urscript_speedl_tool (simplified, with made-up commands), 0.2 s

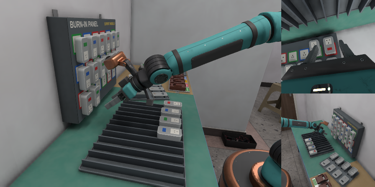R -102 302 624, -75 65 14, -18 0 -98, 69. Camera 437, 2 39 92, 100 -4 0

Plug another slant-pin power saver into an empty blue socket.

speedl(in_tool([0.104, 0.026, -0.091, -0.01, 0.76, 0.02]), a=5)
rq_move(96)
